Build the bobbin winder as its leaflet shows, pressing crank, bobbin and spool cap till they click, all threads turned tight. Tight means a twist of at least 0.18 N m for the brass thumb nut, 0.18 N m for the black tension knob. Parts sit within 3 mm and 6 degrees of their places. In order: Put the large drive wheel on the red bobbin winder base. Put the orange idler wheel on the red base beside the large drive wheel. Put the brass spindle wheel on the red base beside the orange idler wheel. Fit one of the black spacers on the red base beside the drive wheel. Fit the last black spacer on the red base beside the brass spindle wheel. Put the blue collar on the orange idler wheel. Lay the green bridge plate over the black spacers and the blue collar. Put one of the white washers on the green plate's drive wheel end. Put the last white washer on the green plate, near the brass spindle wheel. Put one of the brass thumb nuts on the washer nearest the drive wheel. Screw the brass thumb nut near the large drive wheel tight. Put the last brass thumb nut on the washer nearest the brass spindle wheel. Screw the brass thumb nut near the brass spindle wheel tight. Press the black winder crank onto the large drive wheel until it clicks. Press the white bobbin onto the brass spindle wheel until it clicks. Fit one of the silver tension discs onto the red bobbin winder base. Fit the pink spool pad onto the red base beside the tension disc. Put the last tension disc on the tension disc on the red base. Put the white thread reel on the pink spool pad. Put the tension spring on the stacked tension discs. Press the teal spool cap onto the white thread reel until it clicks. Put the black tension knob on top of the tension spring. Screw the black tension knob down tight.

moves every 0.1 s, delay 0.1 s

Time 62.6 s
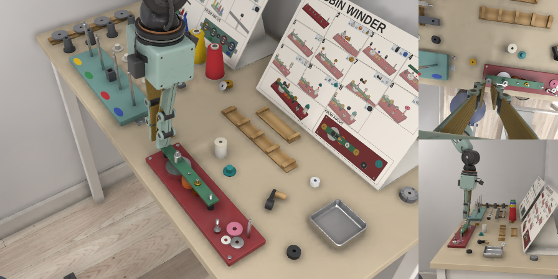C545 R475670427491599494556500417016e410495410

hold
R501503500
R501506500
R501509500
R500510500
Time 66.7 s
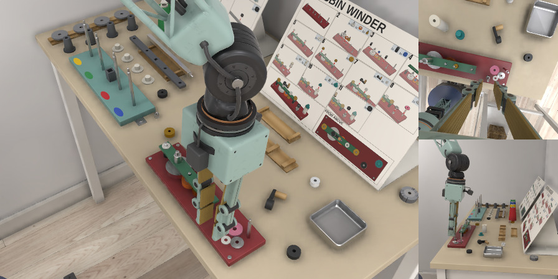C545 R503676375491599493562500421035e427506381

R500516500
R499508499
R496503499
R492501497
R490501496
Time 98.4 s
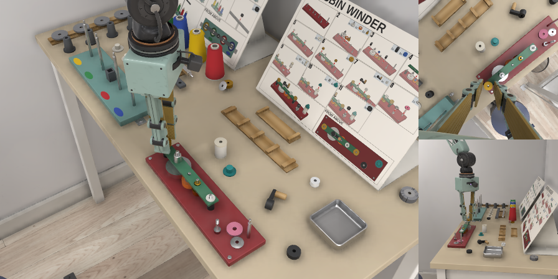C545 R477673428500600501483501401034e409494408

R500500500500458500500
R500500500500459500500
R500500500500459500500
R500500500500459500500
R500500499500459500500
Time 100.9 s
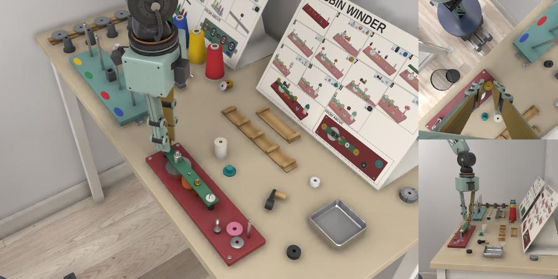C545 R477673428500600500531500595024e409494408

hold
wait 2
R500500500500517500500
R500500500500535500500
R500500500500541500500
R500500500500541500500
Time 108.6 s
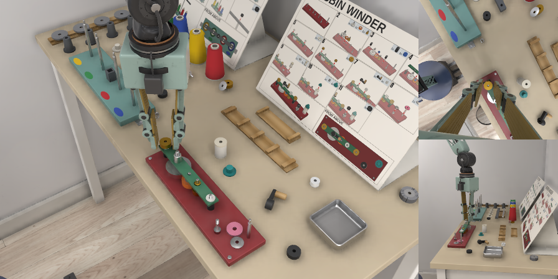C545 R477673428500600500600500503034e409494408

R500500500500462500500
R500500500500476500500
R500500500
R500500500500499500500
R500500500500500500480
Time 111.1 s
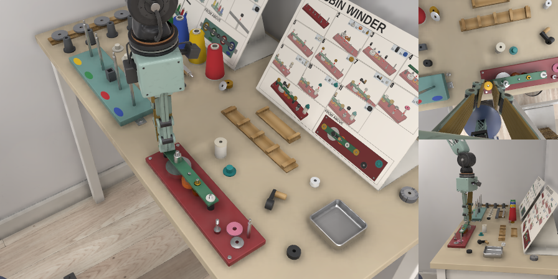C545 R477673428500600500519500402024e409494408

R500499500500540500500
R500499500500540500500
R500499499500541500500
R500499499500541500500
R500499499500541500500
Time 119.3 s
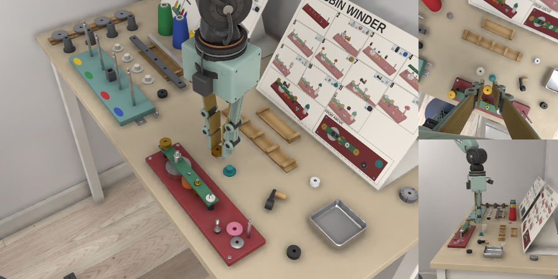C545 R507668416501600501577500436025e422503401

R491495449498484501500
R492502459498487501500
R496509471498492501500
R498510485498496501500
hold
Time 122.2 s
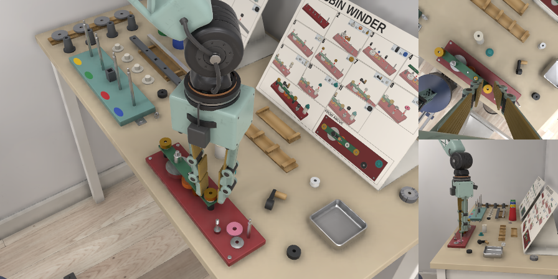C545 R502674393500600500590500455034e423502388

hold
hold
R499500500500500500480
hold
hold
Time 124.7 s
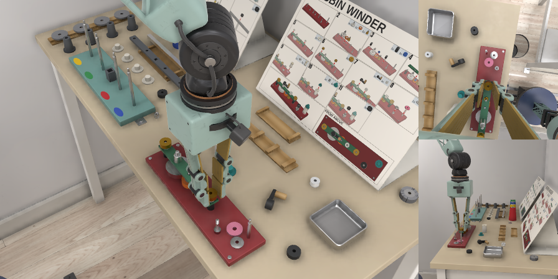C545 R502673391500600500413500450025e422502387

R500500500500541499500
R501500501500540500500
R501500501500540500500
R501500500501540500500
R500500500500540499500
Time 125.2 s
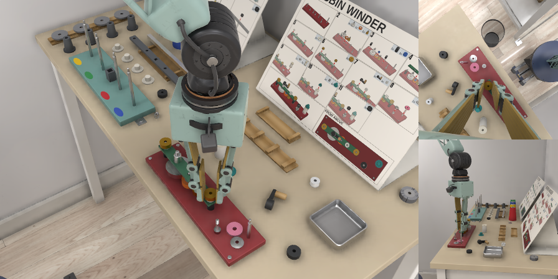C545 R502673392499600500403500525024e422502387

R500500500500541500500
R500500500500541500500
R500499500500540500500
R500499500500540500500
R500499500500532500500
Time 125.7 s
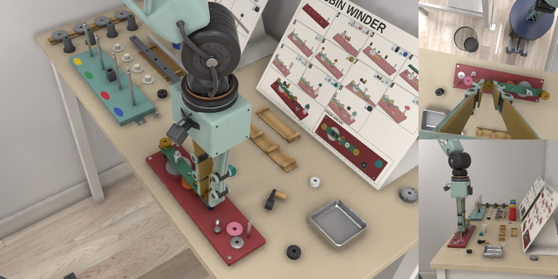C545 R502673392500600500447500585024e422502387

R500499500500515500500
hold
hold
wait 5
R500498500500500500510
hold
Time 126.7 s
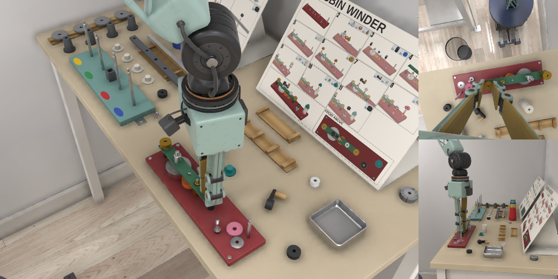C545 R502673392500600500473500596024e422502387

hold
hold
R499501500500491500500
R499501500500474500500
R500500500500462500500
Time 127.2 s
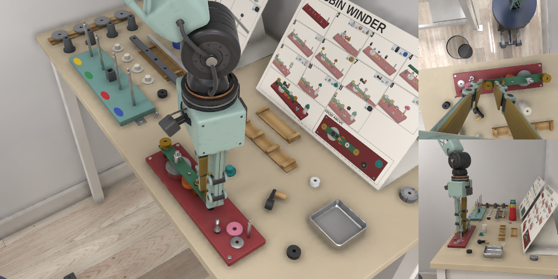C545 R502673392500600500463500593034e422502387

R500500500500459500500
R500500500500459500500
R500500500500458500500
R500500500500458500500
R500500500500459500500
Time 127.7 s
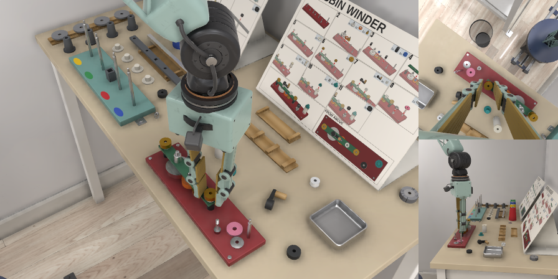C545 R502673392500600500408500540034e422502387

R500500500500459500500
R500500500500459500500
R500500500500459500500
R500500500500459500500
R500500500500459500500
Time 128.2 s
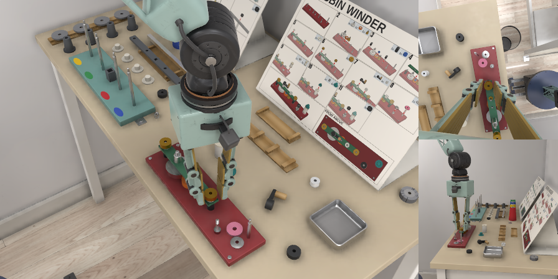C545 R502673392500600500407500464034e422502387

R500500500500459500500
R500500500500459500500
R500500500500458500500
R500500500500459500500
R500500500500459500500
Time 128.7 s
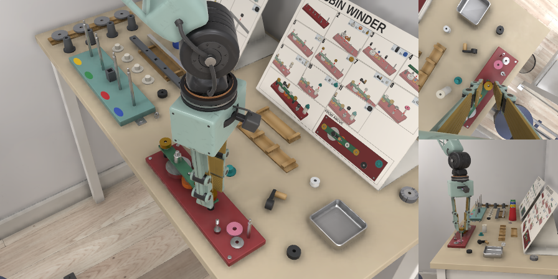C545 R502673392500600500452500412034e422502387

R500500500500458500500
R500500500500458500500
R500500500500459500500
R500500500500459500500
R500500500500459500500
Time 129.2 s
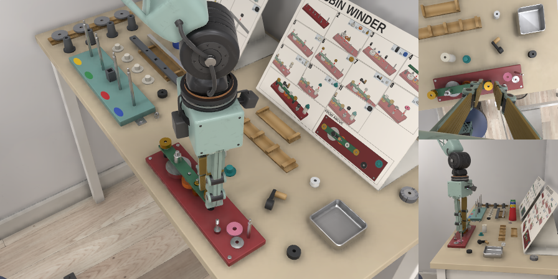C545 R502673392500600500535500406034e422502387

R500500500500459500500
R500500500500459500500
R500500500500458500500
R500500500500459500500
R500500500500459500500
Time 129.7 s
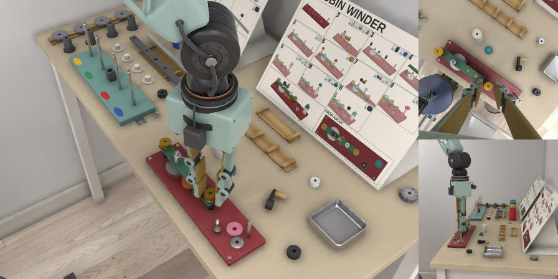C545 R502673392500600500591500459034e422502387

R500500500500459500500
R500500500500458500500
R500500500500459500500
R500500500500459499500
R500500500500458499500
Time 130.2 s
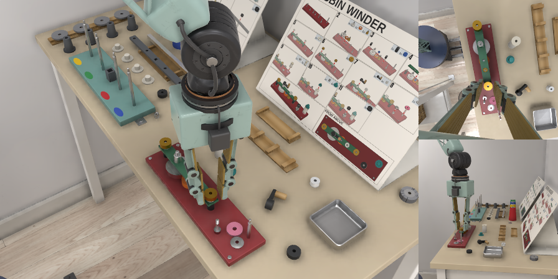C545 R502673392500600500594500535034e422502387

R500500500500458500500
R500500500500459500500
R500500500500468500500
R500500499500485500500
hold
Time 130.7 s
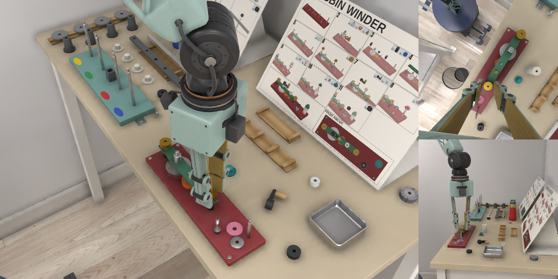C545 R502673392500600500553500585034e422502387

R500500500
R500499501500501500480
R500500500
R500500500500500500500
hold
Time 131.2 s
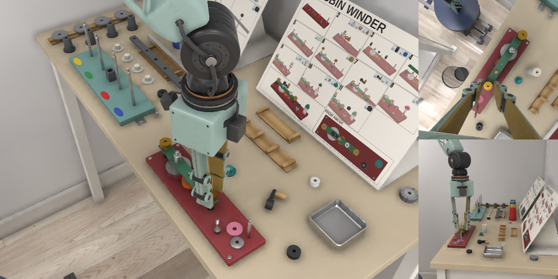C545 R502673392500600500551500586031e422502387

hold
hold
hold
hold
R500500500500517500500
R500500500500533500500
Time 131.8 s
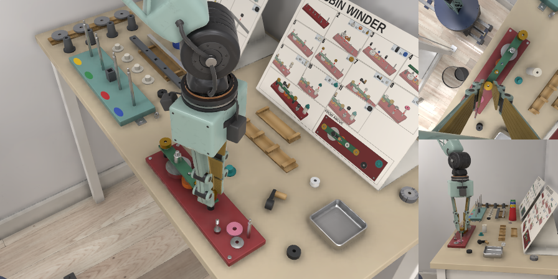C545 R502673391500600500551500586024e422502387

R500500500500540500500
R500500501500540500500
R500500501500540500500
R500500501500540500500
R500500500500540500500
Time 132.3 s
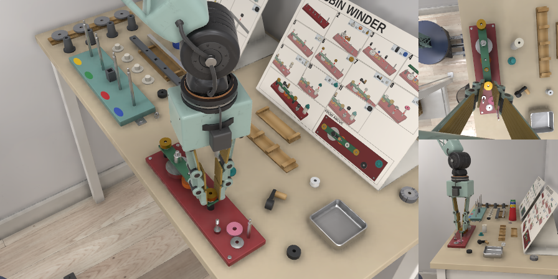C545 R502673391500600500597500526024e422502387

R500500500500539500500
R500500501500540500500
R500500501500540500500
R500500501500540500500
R500499500500540500500
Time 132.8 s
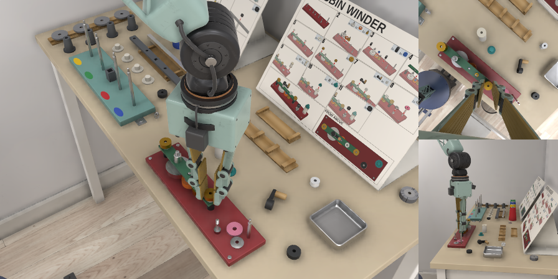C545 R502673391500600500588500453024e422502387

R500499500500540500500
R501499500500539500500
R501499501500540500500
R501499501500540500500
R501499500500540500500
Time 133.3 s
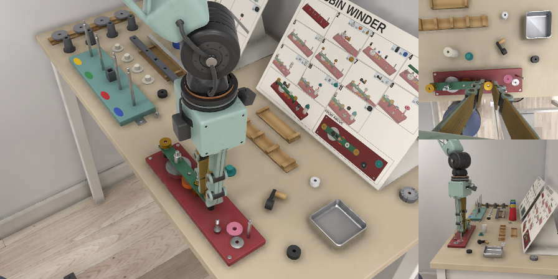C545 R502673391500600500539500408024e422502387

R501499500500540500500
R501499500500540500500
R501499500500540500500
R501499500500540500500
R501499500500540500500
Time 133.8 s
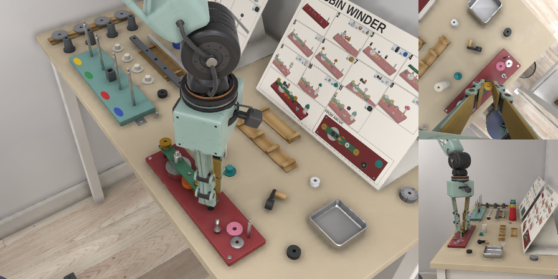C545 R502673392500600500458500409024e422502387

R501499500500540500500
R500499500500540500500
R500499500500540500500
R500499500500539500500
R500499500500540500500
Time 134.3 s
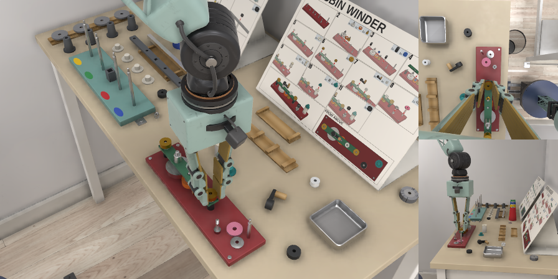C545 R502673392500600500407500462024e422502387

R500499500500540500500
R500499500500540500500
R500499500500540500500
R500499500500540500500
R500499500500540500500
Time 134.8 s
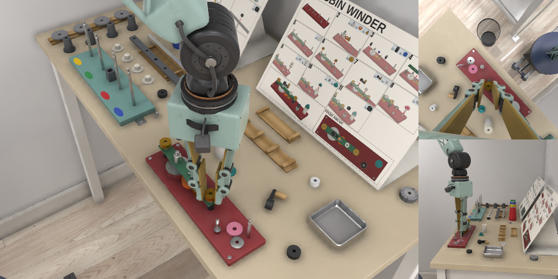C545 R502673392500600500404500529024e422502387

R500499500500540500500
R500499500500540500500
R500499500500540500500
R500499500500540500500
R500499500500529500500
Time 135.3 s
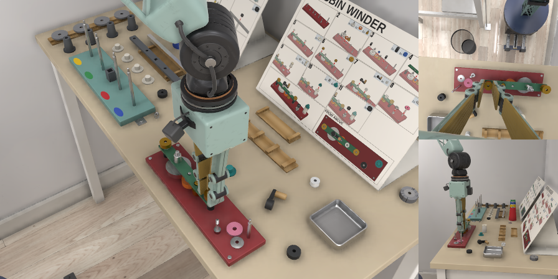C545 R502673392500600500457500590024e422502387

R500499500500513500500
hold
hold
R500499500500500500510
hold
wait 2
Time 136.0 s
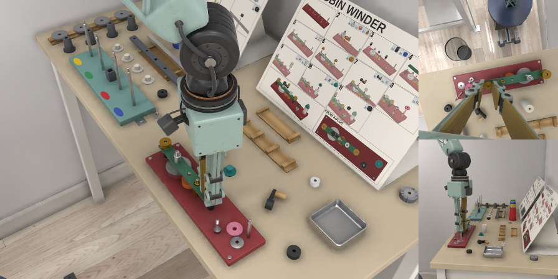C545 R502673391500600500475500597025e422502387

hold
hold
R500500500500496500500
R500500500500481500500
R500500500500466500500
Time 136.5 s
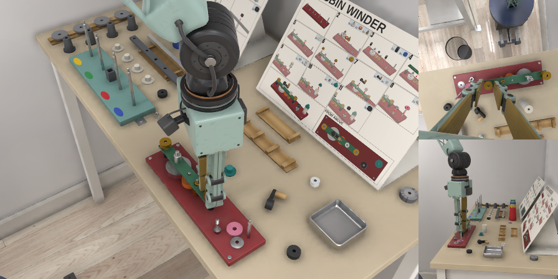C545 R502673392500600500469500595034e422502387

R500500500500459500500
R500500500500458500500
R500500500500459500500
R500500500500459500500
R500500500500458500500
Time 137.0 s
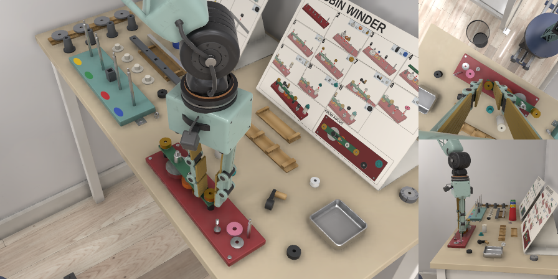C545 R502673392500600500412500548034e422502387

R500500500500459500500
R500500500500459500500
R500500500500458500500
R500500500500458500500
R500500500500459500500
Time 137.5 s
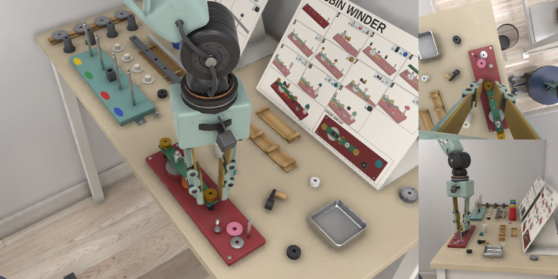C545 R502673392500600500404500471034e422502387

R500500500500459500500
R500500500500459500500
R500500500500459500500
R500500500500459500500
R500500500500459500500
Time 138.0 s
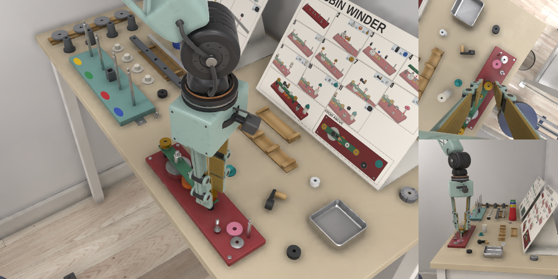C545 R502673392500600500452500412034e422502387

R500500500500458500500
R500500500500459500500
R500500500500459500500
R500500500500459500500
R500500500500459500500
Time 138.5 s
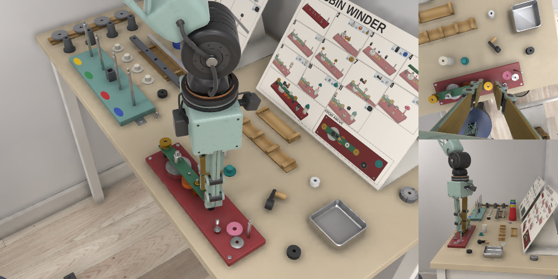C545 R502673392500600500528500404034e422502387

R500500500500458500500
R500500500500458500500
R500500500500459500500
R500500500500459499500
R500500500500458499500
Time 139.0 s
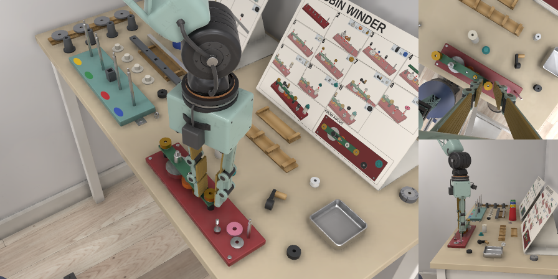C545 R502673392500600500587500451034e422502387

R499500500500458500500
R500500500500459500500
R500500500500459500500
R500500500500459500500
R500500500500459500500
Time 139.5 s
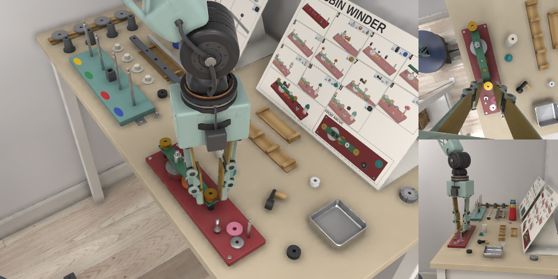C545 R502673392500600500598500520034e422502387

R500500500500459500500
R500500500500459500500
R500500500500462500500
R500500500500477500500
hold
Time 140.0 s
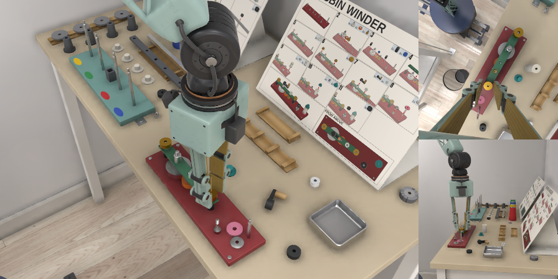C545 R502673392500600500553500585034e422502387

hold
R500500500500501500480
hold
hold
hold
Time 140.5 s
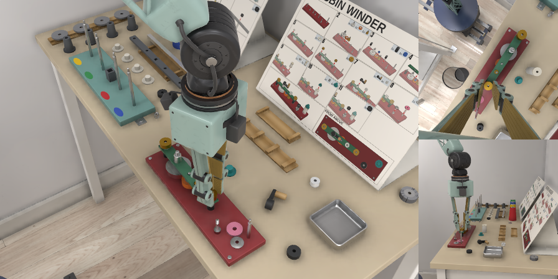C545 R502673391500600500552500585024e422502387

hold
hold
R500500500500517500500
R500500500500535500500
R500500500500541500500
R500500500500541500500
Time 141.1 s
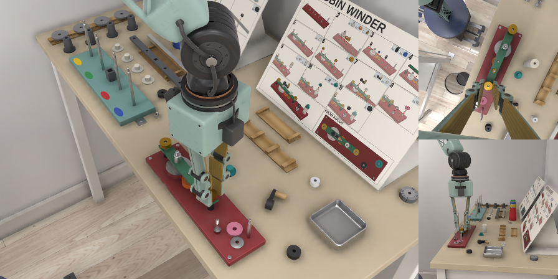C545 R502673392500600500572500570024e422502387

R500500500500541500500
R500500500500542500500
R500500500500542500500
R500500500500541500500
R500500500500541500500
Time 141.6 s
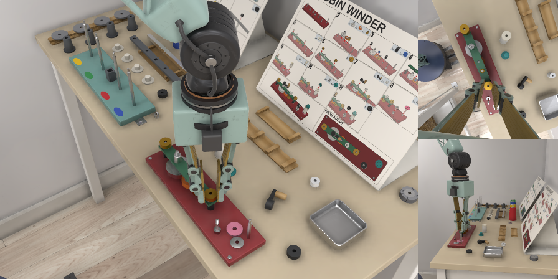C545 R502673392500600500600500506024e422502387

R500500500500541500500
R500500500500541500500
R500500500500541500500
R500500500500542500500
R500500500500542500500
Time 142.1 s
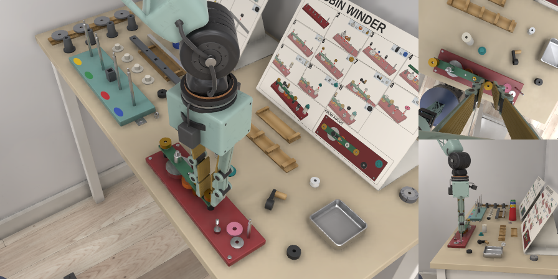C545 R502673392500600500570500429024e422502387

R500500500500541500500
R500499500500541500500
R500499500500541500500
R500499500500542500500
R500499500500542500500
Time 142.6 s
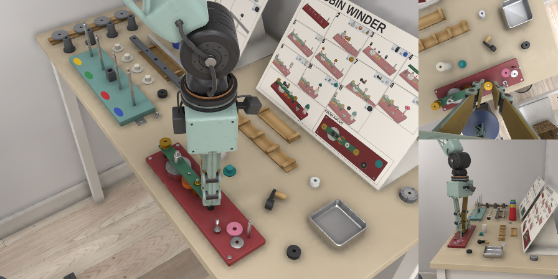C545 R502673391500600500499500400024e422502387

R500499500500541500500
R500499500500541500500
R500499500500541500500
R500499500500541500500
R500499500500541500500
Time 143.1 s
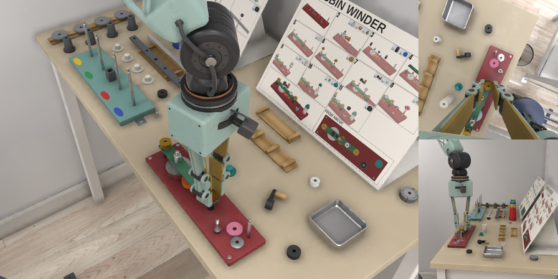C545 R502673391500600500429500430024e422502387

R500499500500542500500
R500499500500542500500
R500499500500541500500
R500499500500541500500
R500499500500541500500
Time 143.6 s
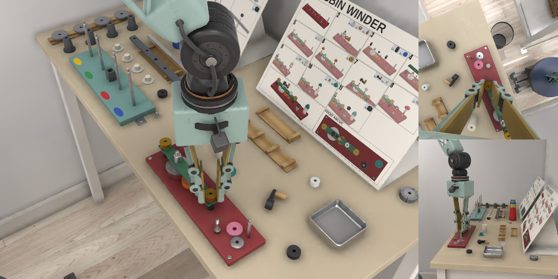C545 R502673391500600500400500500024e422502387

R500499500500542500500
R500499500500542500500
R500499500500541500500
R500499500500541500500
R500499500500542500500
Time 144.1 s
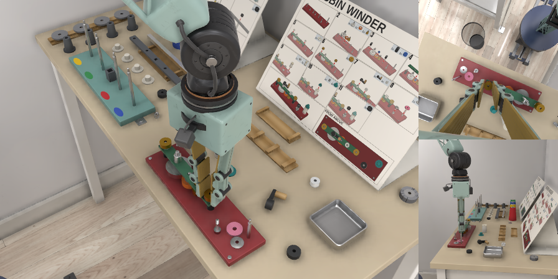C545 R502673391500600500424500565024e422502387

R500499500500539500500
R500499500500524500500
hold
hold
hold
